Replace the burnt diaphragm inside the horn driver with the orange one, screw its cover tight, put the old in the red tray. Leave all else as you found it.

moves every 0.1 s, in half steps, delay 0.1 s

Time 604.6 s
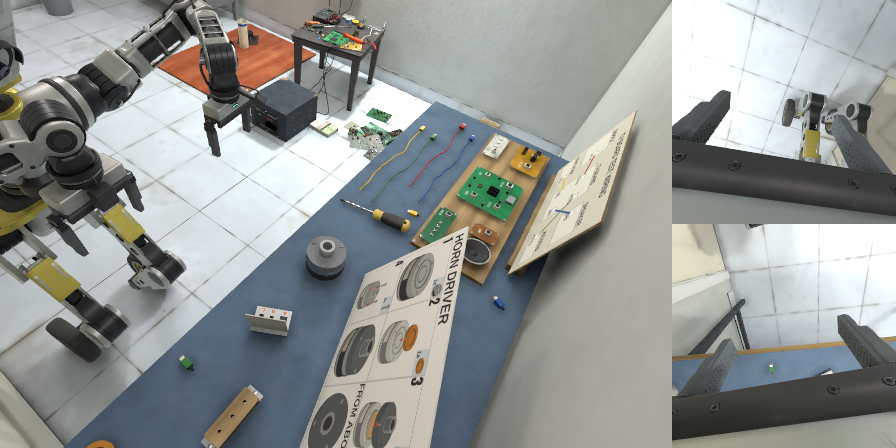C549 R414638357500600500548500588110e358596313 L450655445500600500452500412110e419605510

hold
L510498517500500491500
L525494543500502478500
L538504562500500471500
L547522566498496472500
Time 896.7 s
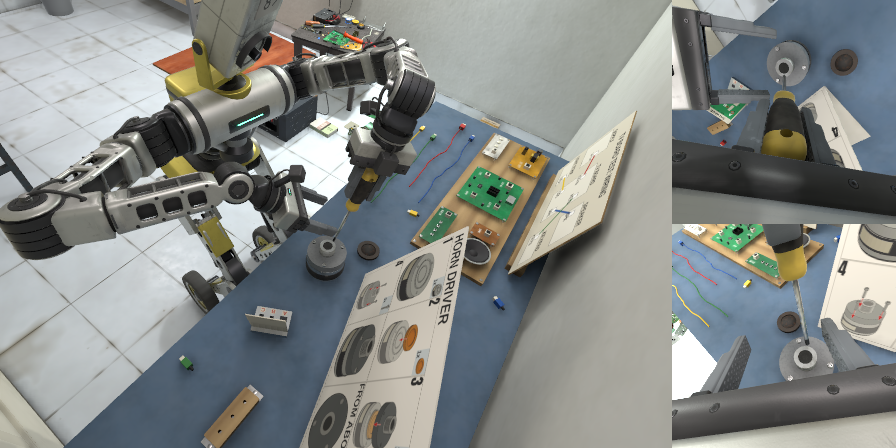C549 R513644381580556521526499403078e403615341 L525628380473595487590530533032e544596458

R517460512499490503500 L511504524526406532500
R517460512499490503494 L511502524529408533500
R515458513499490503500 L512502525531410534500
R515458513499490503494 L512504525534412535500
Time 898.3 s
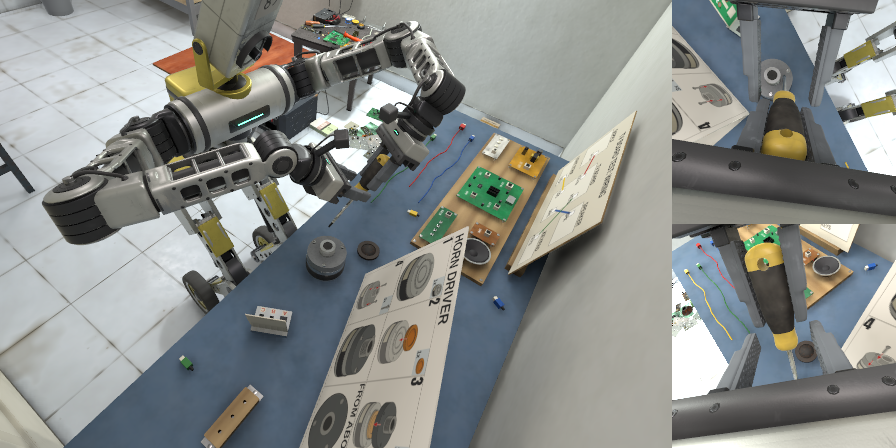C549 R528632390574559532541498409055e422608343 L530629391451584477471510595032e552596474

hold
R502502499
hold
R500500500500500500460
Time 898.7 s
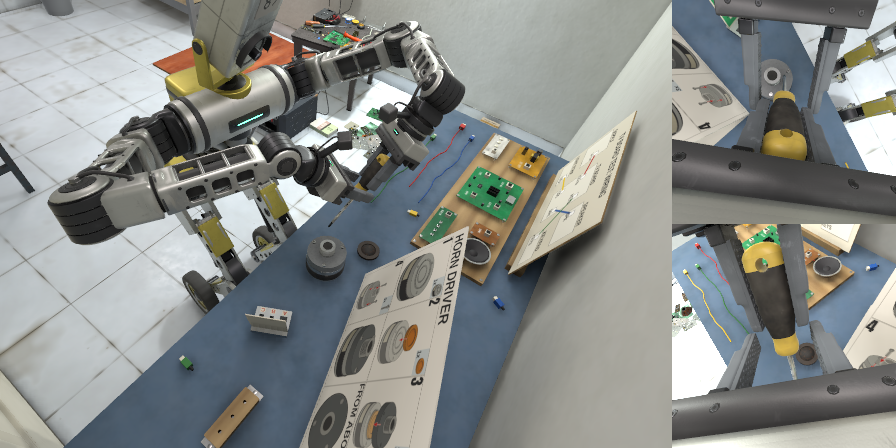C549 R528633390574559532541498409055e422608343 L530629391451584477471510595032e552596475

R500500500500500500460
R500500500500500500461
hold
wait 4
L499500498500500500528
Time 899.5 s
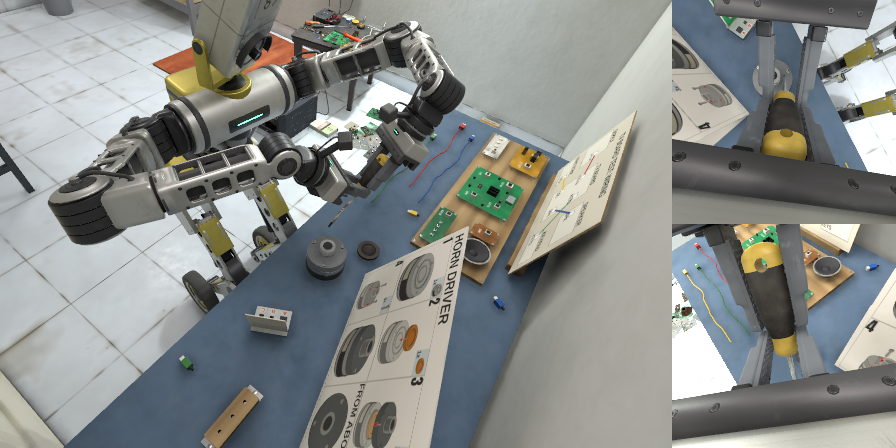C549 R529633390574559532541498409026e422608343 L530629391451584477471510595032e552596474

hold
L500500500
hold
L514478507
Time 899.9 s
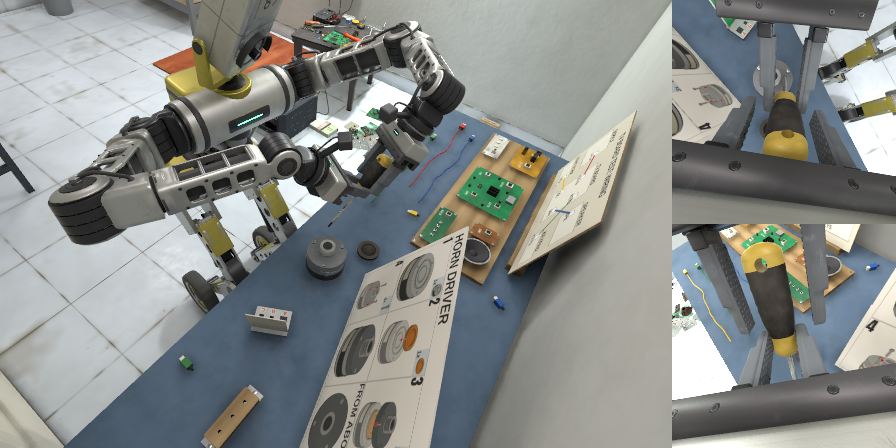C549 R528633390574559532541498409026e422608343 L530629391451584477471510595060e552596474

L536438516
R501502502502502504500 L549414523
R504508505503502507500 L548416526
R514524511509506518500 L538436520
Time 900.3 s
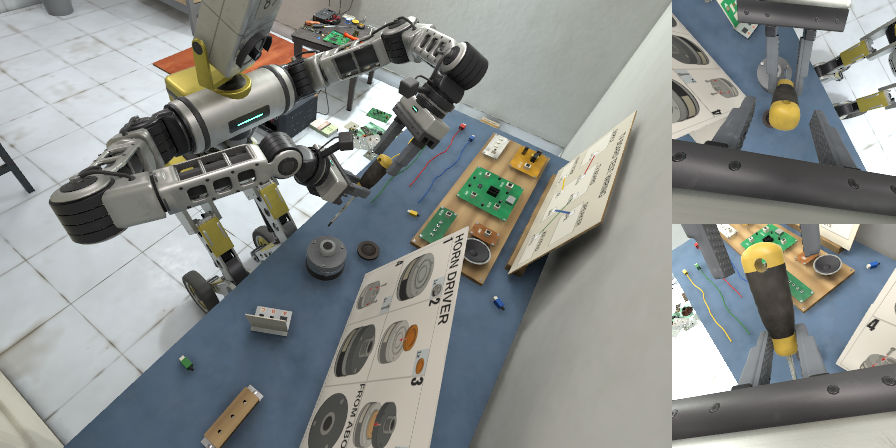C549 R529634391573560532540500408026e423608344 L539614395451584477471510595060e549592474

R524546522516512534500 L522462509
R531562528521516543500 L511482504
R532566531520518548500 L508490503
R531564532517522550500 L506490504
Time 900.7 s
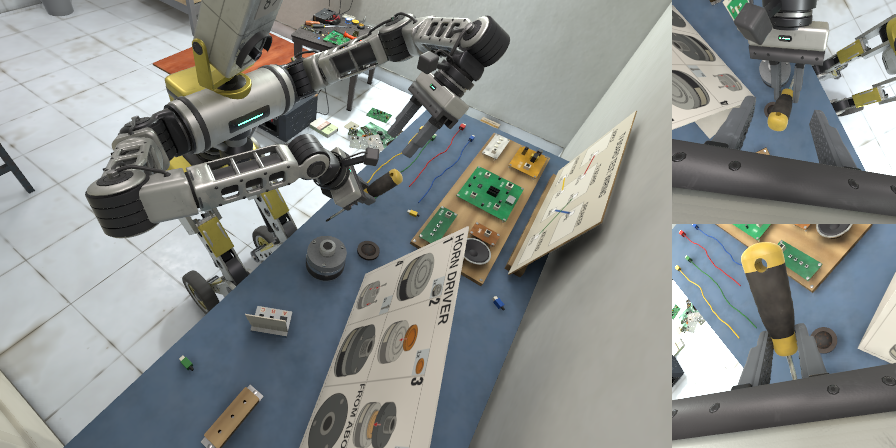C549 R535646396556575535527523406026e438607348 L542608397451584477471510595060e548591472

R531562534511524548500 L505490502
R531564536508528545500 L504492503
R530564541503532543500e583492563 L503496501
R530562545498534543500e583492573 L503498501e496494502
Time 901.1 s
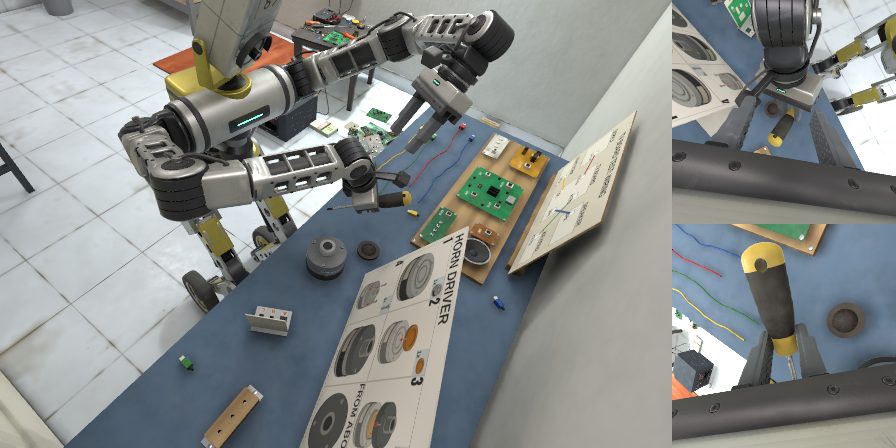C549 R541660404533589531496534406026e457606359 L543606397451584477471510595060e547591471

R529560548495536540500
R528562549491538537500
R527562547488540536500
R522546536489532527500
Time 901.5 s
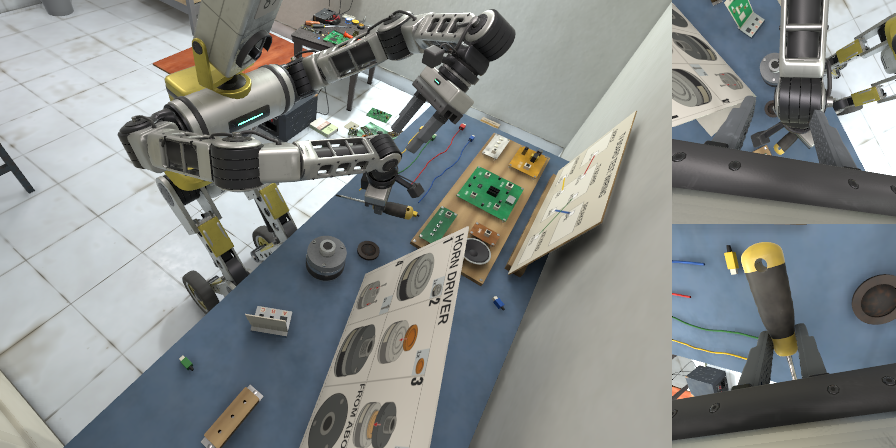C549 R547672413515597520466524409026e470607373 L543606397451584477471510595060e547590471

R509522520
hold
hold
R502498499500500500500
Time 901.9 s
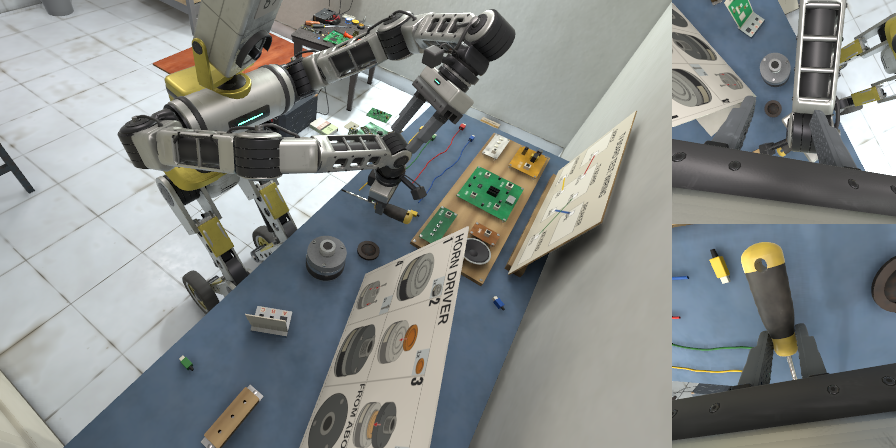C549 R549676417508599515455517413026e478611383 L543606397451584477471510595060e547590471

hold
hold
R500520500
R500538500
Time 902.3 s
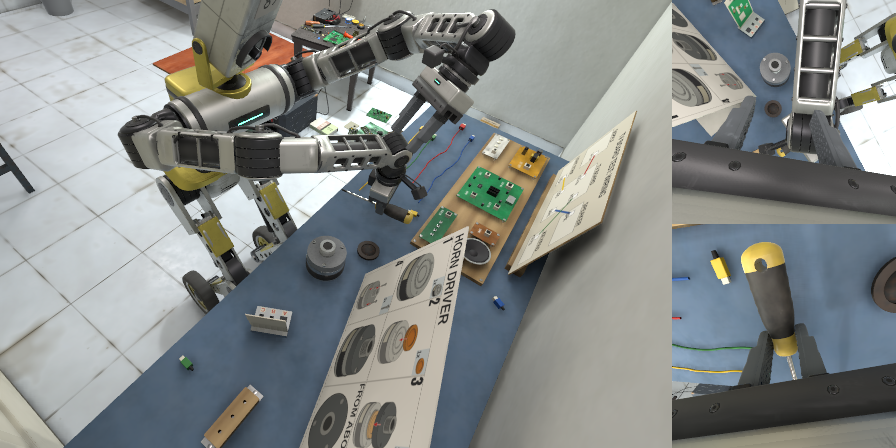C549 R549678417508599515454517413026e478611383 L543606397451584477471510595060e547590471

R500538500 L500500500
R499526498
R500518500
R500512500500500500512
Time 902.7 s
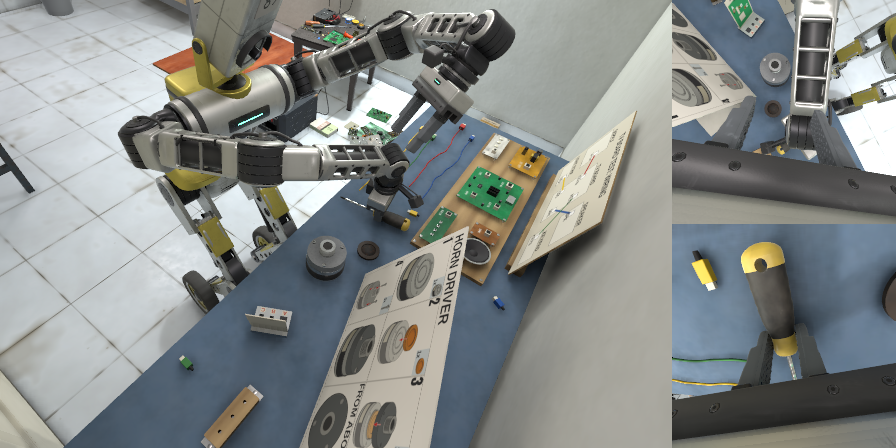C549 R549684417508599515454517413026e479615383 L543606397451584477471510595060e547590471

hold
hold
hold
R498476496
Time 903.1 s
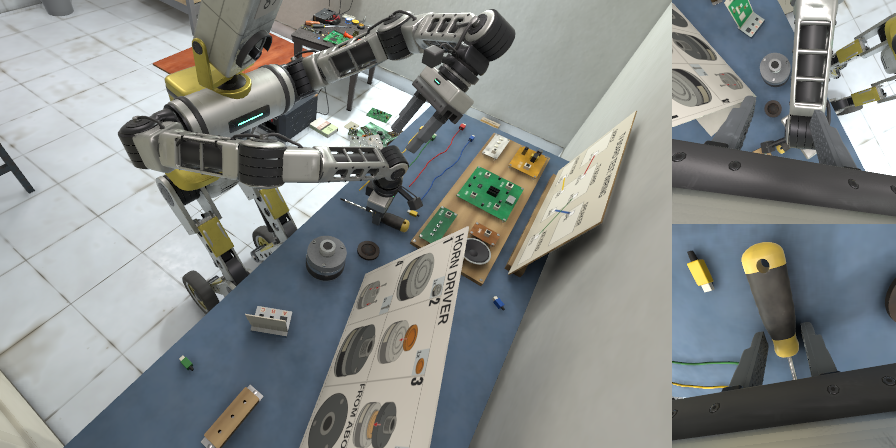C549 R549685417508599515454517413038e479615383 L543606397451584477471510595060e547590471

R497452493
R495440489
R491446486500502500500 L503498501
R488468466500518504500 L514486511497496499500
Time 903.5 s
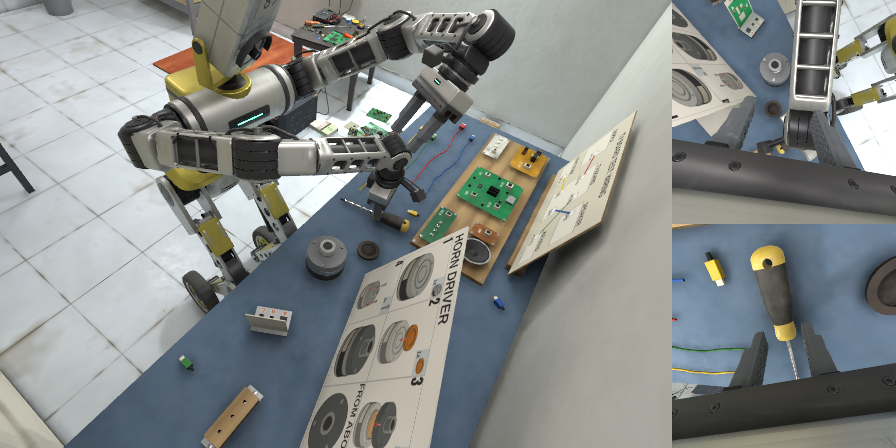C549 R548675415508599515454517413038e477611382 L543606397451584477471510595060e547590471

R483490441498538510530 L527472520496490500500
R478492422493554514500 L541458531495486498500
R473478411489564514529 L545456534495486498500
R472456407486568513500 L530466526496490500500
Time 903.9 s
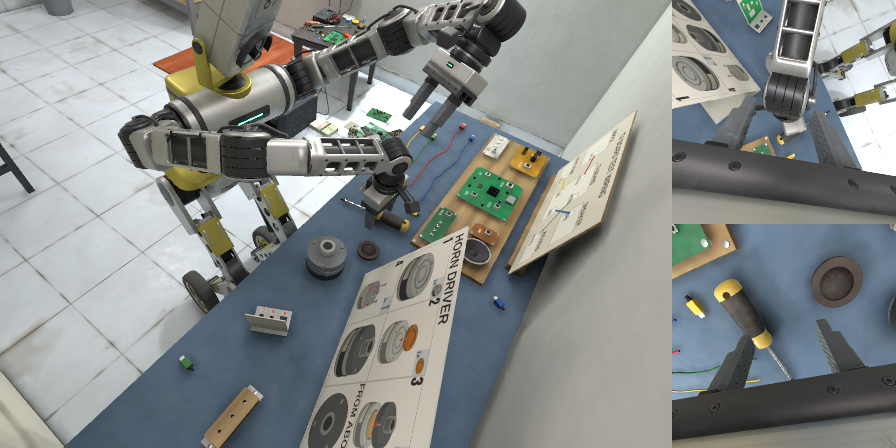C549 R543670399504600508424509435075e472605377 L551598403454583469463514592060e547588475

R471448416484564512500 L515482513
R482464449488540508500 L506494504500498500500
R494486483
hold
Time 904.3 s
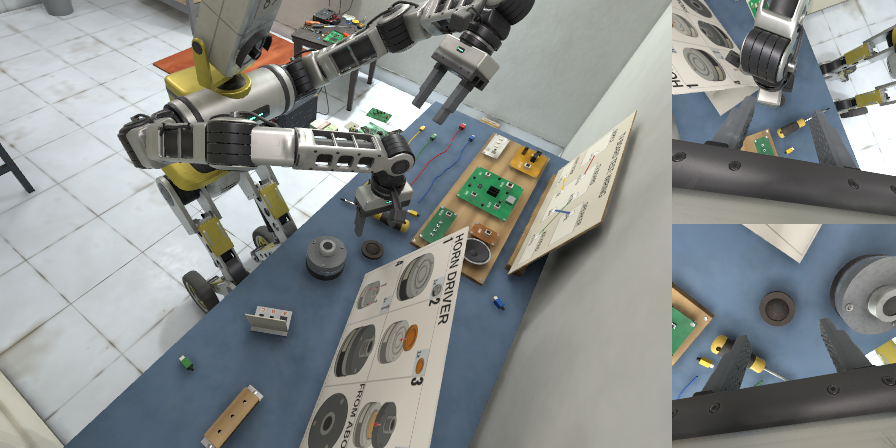C549 R540663388500600500408500461075e469600376 L553596405455583468461514591060e546588476

hold
R516540506
R529578510
R525588510e530548512
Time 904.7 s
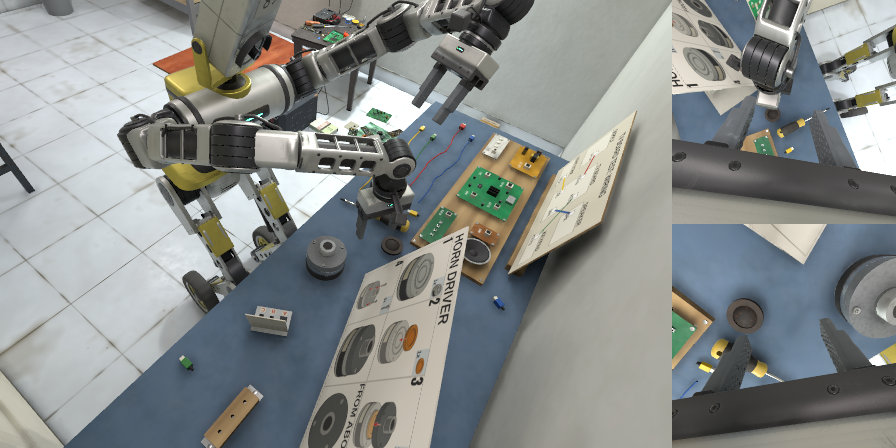C549 R542668388500600500408500461075e470602377 L553596405455583468461514591060e546588476

R511572504e516532506
R503552501
R500534500
R500522500
